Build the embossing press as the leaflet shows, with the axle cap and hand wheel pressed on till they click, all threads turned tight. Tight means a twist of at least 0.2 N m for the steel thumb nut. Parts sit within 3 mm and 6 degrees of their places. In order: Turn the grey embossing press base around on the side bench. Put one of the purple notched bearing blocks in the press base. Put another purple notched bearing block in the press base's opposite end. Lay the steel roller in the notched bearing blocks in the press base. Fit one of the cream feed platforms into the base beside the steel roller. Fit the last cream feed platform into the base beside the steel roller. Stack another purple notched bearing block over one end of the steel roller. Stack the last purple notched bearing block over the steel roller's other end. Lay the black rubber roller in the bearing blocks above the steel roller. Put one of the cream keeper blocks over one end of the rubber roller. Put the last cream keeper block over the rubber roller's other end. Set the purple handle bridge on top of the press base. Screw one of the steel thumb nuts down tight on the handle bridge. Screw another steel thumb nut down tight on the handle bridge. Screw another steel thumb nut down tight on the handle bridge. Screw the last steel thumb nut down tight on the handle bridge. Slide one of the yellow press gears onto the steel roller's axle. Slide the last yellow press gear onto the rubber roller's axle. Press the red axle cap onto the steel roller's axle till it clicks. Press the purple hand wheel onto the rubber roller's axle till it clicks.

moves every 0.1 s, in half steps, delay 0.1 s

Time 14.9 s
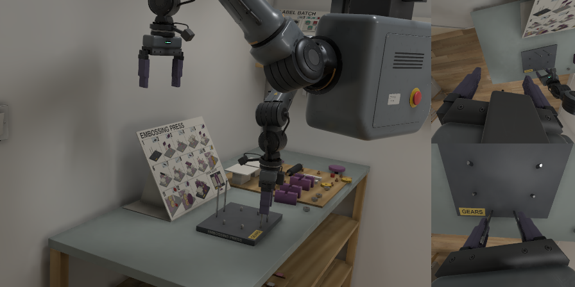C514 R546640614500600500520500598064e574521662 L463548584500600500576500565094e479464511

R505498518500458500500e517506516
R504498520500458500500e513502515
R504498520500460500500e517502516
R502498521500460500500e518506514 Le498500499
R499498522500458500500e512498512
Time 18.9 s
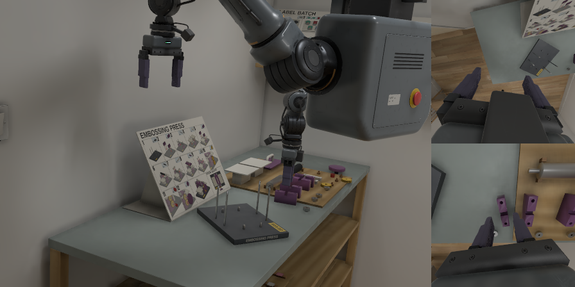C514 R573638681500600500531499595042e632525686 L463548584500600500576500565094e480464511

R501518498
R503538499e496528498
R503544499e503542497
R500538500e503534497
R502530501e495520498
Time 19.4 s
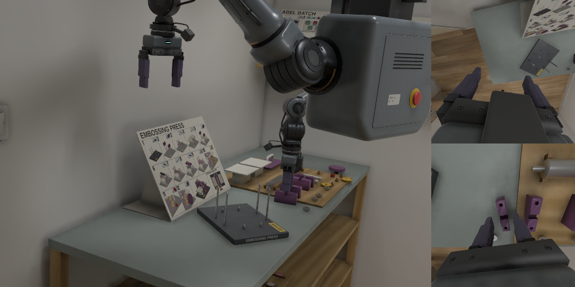C514 R573645681500600500531500595042e631531686 L463548584500600500576500565094e480464511

R499522502499500502460
R500512500499500502460
R500502500500500500460
hold
hold
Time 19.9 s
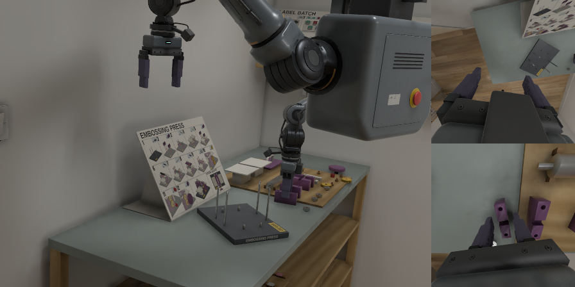C514 R573650681500600500531500595042e631534686 L463548584500600500576500565094e480464511

R500500500500500500467
hold
hold
R500496500
R497478497
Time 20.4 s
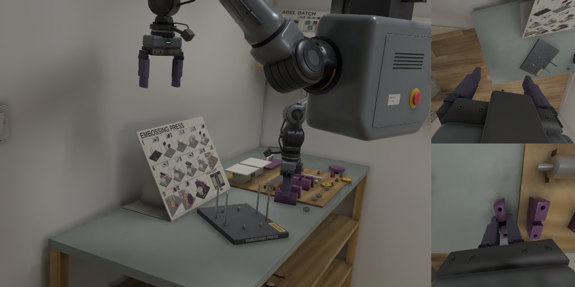C514 R573650681500600500531500595019e631534686 L463548584500600500576500565094e480464511

R494458489500504500500
R482450466500516500500
R470448440500526500500
R457444419500534500500
R453440409501540498500e443484496
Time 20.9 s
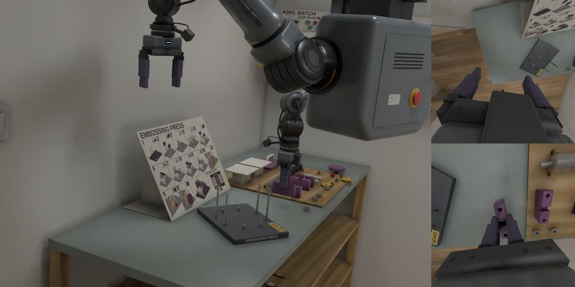C514 R568638671499600500545500589019e630530686 L463548584500600500576500565094e480464511

R450440405499544497500e431480493
R448440405498544499500
R449438403500542500500e418466483
R451440404500542500500e410454475 Le497498501
R452444411500542500500e410448466
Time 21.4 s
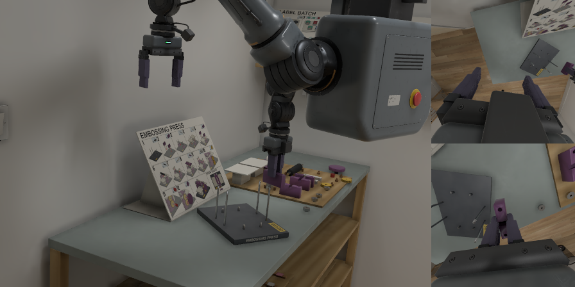C514 R555622648500600500574500568019e612524684 L463548584500600500576500565094e480464511

R460452418498538499500e419444461
R473480444498526499500e439458466
R484506471500514500500e463488479
R494512489500506500500
hold
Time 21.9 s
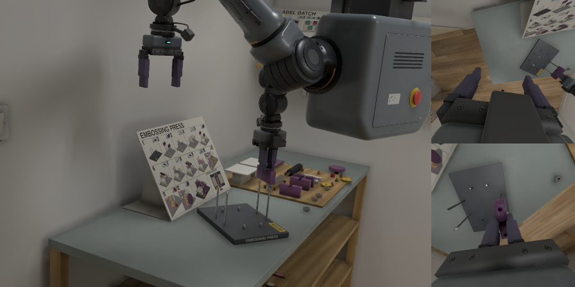C514 R546615629500600500590500544019e593513676 L463548584500600500576500565094e479463511

hold
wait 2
R499500502500502500500
R499502502
R500506500
R500508500
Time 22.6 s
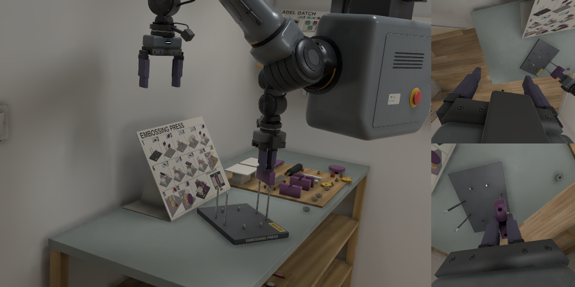C514 R545615630500600500590500543019e592514676 L463548584500600500576500565094e479463511

R500508500
R500510500
R500510500
R500508500
R500504500
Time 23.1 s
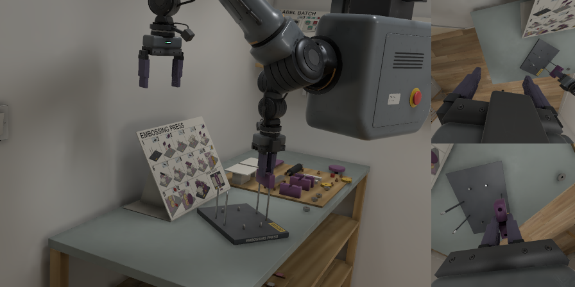C514 R545618629500600500590500543019e592516676 L463548584500600500576500565094e479463511

R500502500
hold
hold
R500522500
R500546500
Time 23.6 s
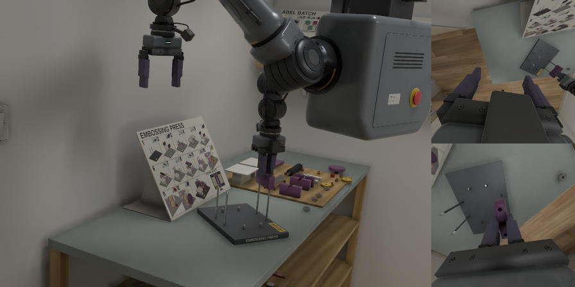C514 R545618629500600500590500543019e592516675 L463548584500600500576500565094e479463511

R501562498
R500566500499500502500
R500568500
R500566500e491540491
R498554499e491530491
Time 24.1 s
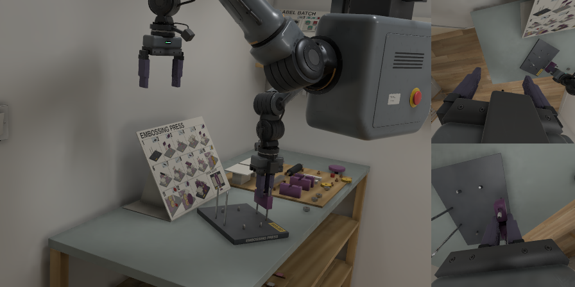C514 R546637629500600500590500543019e590528674 L463548584500600500576500565094e479463511

R500538500e493522492
R499524502
R500518500
hold
R500502500500500500515
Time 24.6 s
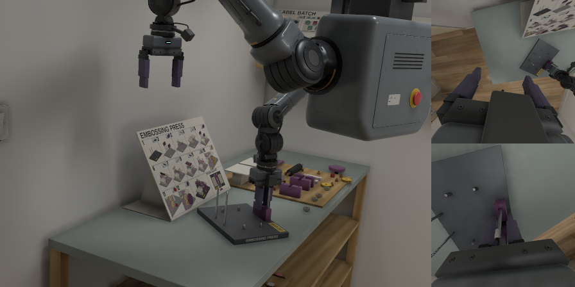C514 R546645629500600500590500543019e588534673 L463548584500600500576500565094e479464511

hold
hold
hold
hold
hold
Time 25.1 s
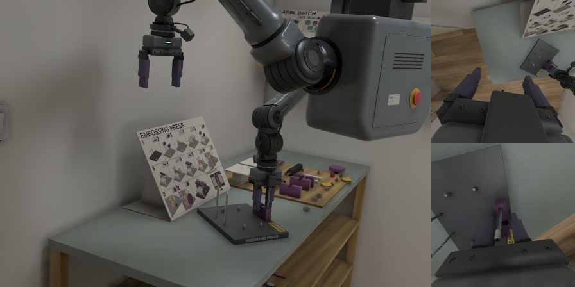C514 R546645629500600500590500543034e588534673 L463548584500600500576500565094e479464511

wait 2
R500472500
R500442500
R499424502
R501420503
R510422517500496500500
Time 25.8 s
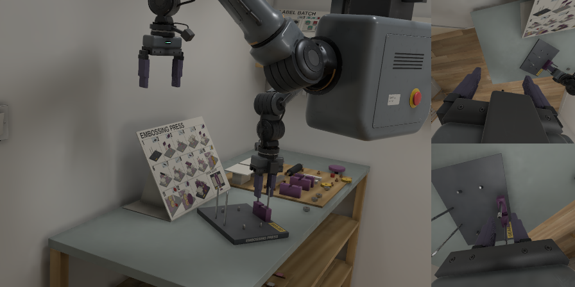C514 R546632629499600500590501543034e590527675 L463548584500600500576500565094e479464511

R520430539501490498500
R537450574499480497500e571448532
R549472601498472499508e596460536
R557498613500470500500e598480531
R556518610500470500500
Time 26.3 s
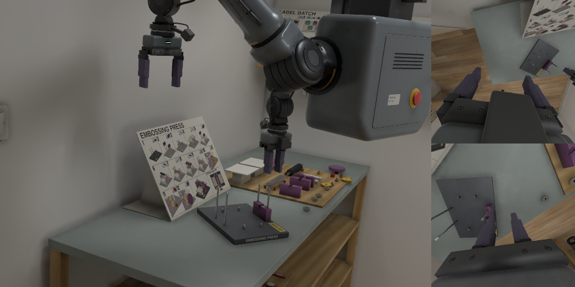C514 R555619648500600500582500558034e606514682 L463548584500600500576500565094e479464511

R554532610500470500500
R554538610500470500500e583530515
R556538610500470500500e577530510
R556532610502470501500e575528505
R552524609502470501500e563522502
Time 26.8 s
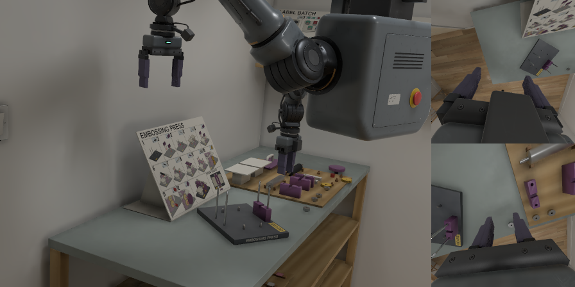C514 R570628678500600499562501578042e630518686 L463548584500600500576500565094e479464511

R549522596501474498500e546522501
R530528564500482500500e524526500
R514540528
R504528506502498501500
R499508502
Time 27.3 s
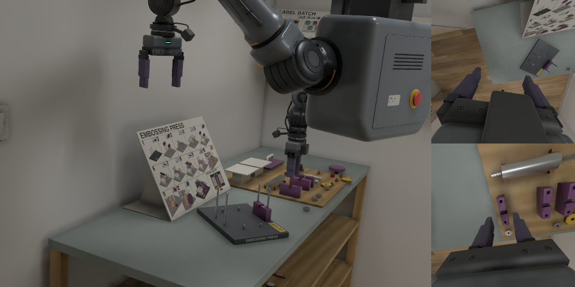C514 R580636696500600499548501587042e640525686 L463548584500600500576500565094e480464511

hold
hold
R501520498
R500538500
R501544498
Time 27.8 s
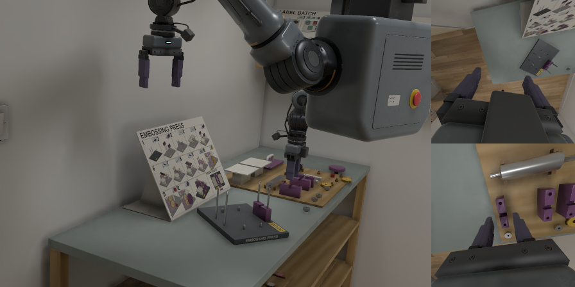C514 R580639696500600500548500588042e639526686 L463548584500600500576500565094e480464511

R500538500
R500530500
R500522500500498500460
R500510500500498500460
R500502500500500500460
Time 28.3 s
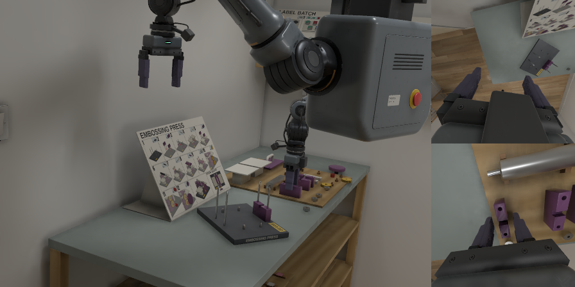C514 R580647696500600500548500588042e636531686 L463548584500600500576500565094e480464511

R500500500500500500460
hold
hold
R498496499
R497480497500502500500
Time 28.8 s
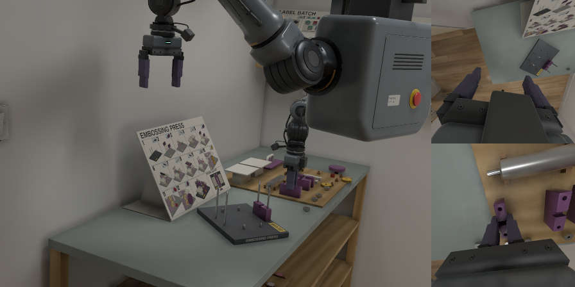C514 R580648696500600500548500588019e636531686 L463548584500600500576500565094e480464511

R493462492
R476458472500506500500
R455462445500512500500
R439466425500516500500
R432466417500518500500e444492499
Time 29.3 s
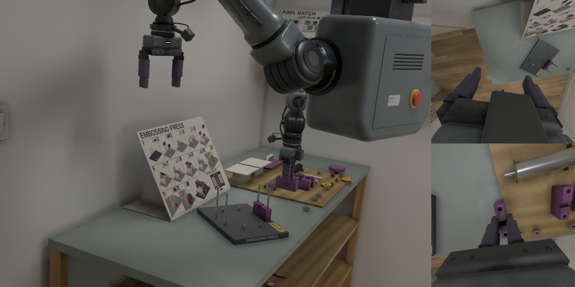C514 R573638687500600500554500584019e635528686 L463548584500600500576500565094e480464511

R431462414500518500500e432490496
R431456414500518500500e431486493
R433452415500518500500
R434448418498518499500
R434444418498518499500
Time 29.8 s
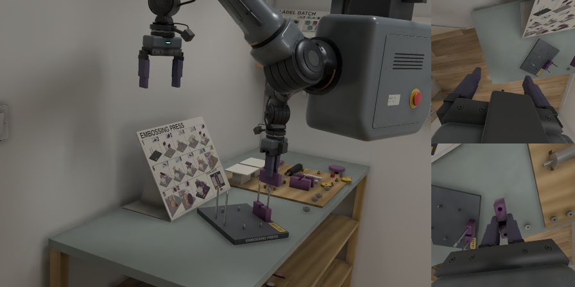C514 R553626664500600500567500574019e618525685 L463548584500600500576500565094e479464511

R433444420500518500500e419466475
R435444420500518500500e414446466
R436446419500520500500e412442456
R433458415500520500500e410454447
R427472413500518500500e410460438
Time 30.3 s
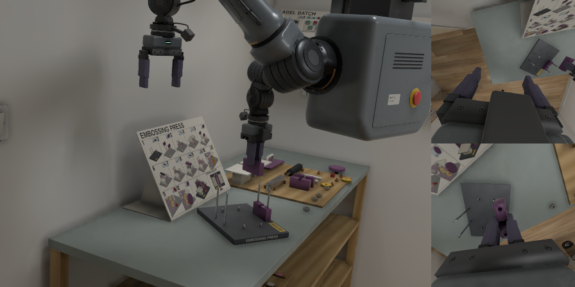C514 R535611641500600500580500560019e595515677 L463548584500600500576500565094e479464511

R426488410500518500500e410484431
R428500411500518500500e418508433
R435510416500518500500e428520435
R442514428499514502500
R462522452499508502500
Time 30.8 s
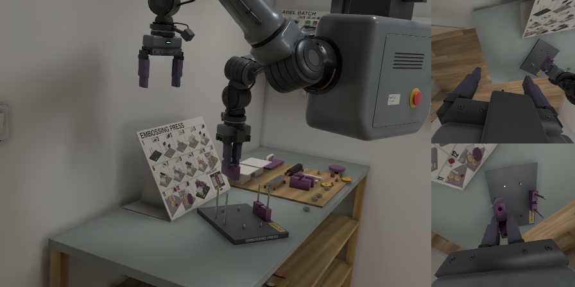C514 R517610620501600500588499547019e571512659 L463548584500600500576500565094e479464511

R483528479500504500500
R495520496
hold
R500500500
hold
hold
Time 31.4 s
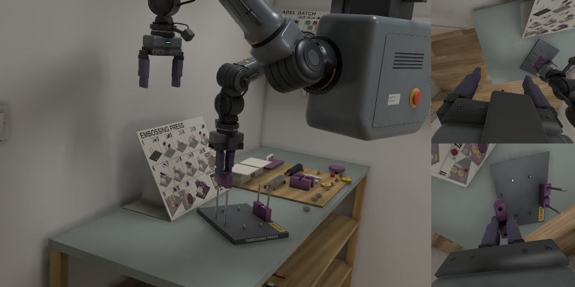C514 R512615613500600500590500543019e566517653 L463548584500600500576500565094e479464511

R502500501
R503502499499500502500
R501506498
R500508500
R500510500
R500510500
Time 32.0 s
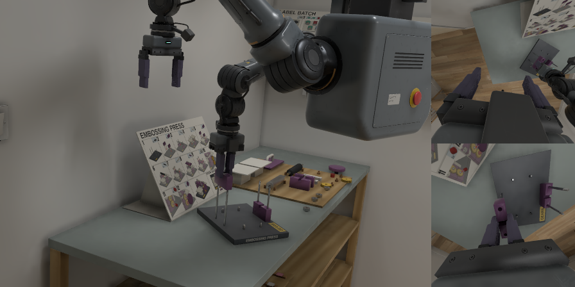C514 R512616613500600500590501543019e566517653 L463548584500600500576500565094e479464511

R500508500
R500508500
hold
hold
hold
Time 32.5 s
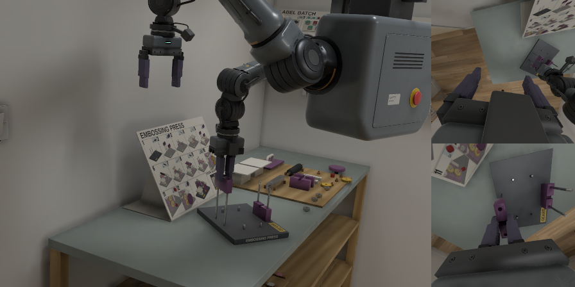C514 R512618613500600500590500543019e566519653 L463548584500600500576500565094e479464511

R500522500
R500546500
R501564498
R501584498
R500570500
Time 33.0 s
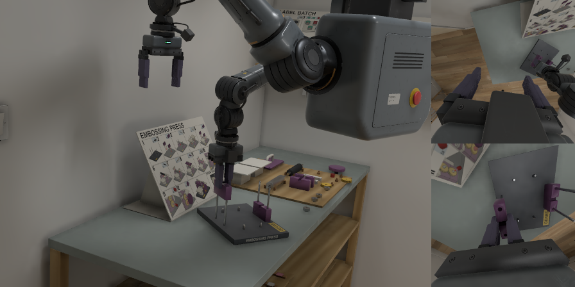C514 R512627613500600500590500543019e565524652 L463548584500600500576500565094e479464511

R500564500
R500552500
R500538500e494518489
R500526500
R500516500
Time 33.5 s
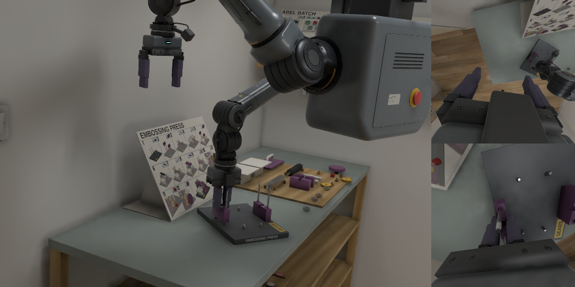C514 R512643613500600500590500543019e563534649 L463548584500600500576500565094e479464511

R500508500
R500502500500500500515
R500500500
hold
hold
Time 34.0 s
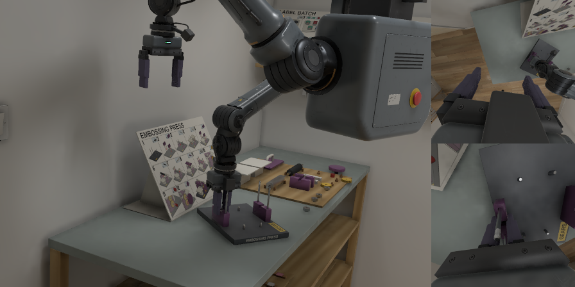C514 R512646613500600500590500543019e563536648 L463548584500600500576500565094e479464511

hold
hold
hold
hold
R500472500
R500444500
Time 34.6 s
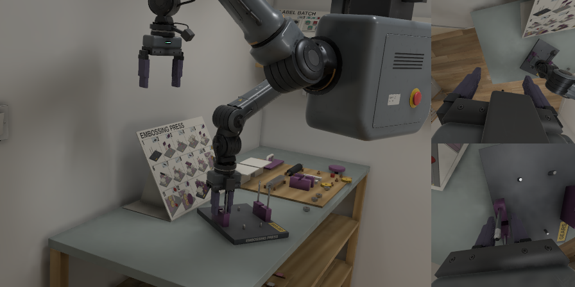C514 R512645613500600500590500543034e563536648 L463548584500600500576500565094e479464511

R499426502
R502420501
R501416503500502500500
R505422513501504498517
R526456553501512498500
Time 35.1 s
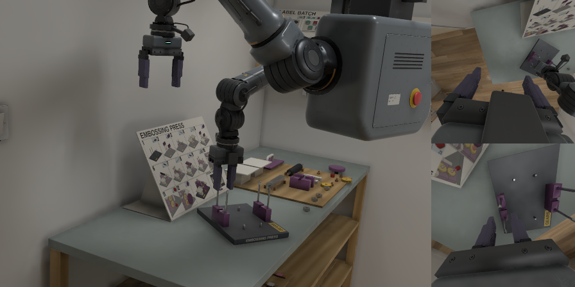C514 R512623614499600500591501542034e565524653 L463548584500600500576500565094e479464511

R546494593500522500500e559484568
R558514611500526500500
R558518611500528500500
R558520609498528499500
R557520613498526499500
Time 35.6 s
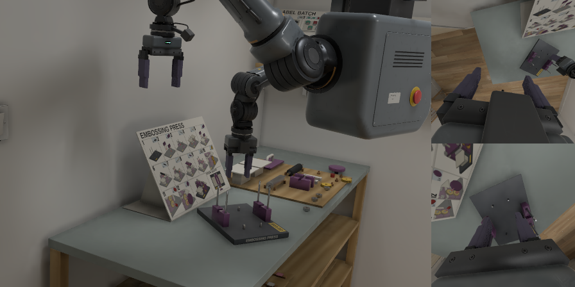C514 R526623639499600500598501522051e581520669 L463548584500600500576500565094e479463511

R555520612501526498500
R556520610501528498500e571502538
R556520610500528500500e570498534
R557518613500526500500
R555518612500526500500
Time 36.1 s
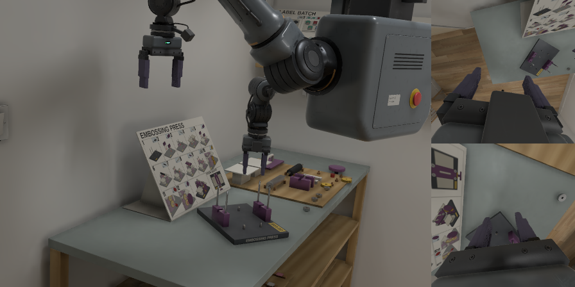C514 R542628670500600500600500496051e602521681 L463548584500600500576500565094e479464511

R556520610500528500500
R556518610502528501500
R555518612502526501500
R556520610500526500500e530512507
R555520608500526500500e518510504
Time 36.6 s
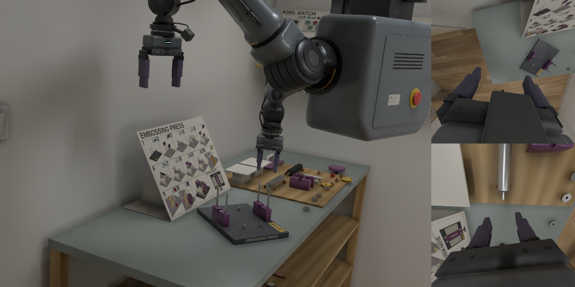C514 R558633701500600500596500470051e618525685 L463548584500600500576500565094e479464511

R549520596500524500500
R539522579500520500500
R525532551503512499500
R512536527503506499500
R502524510
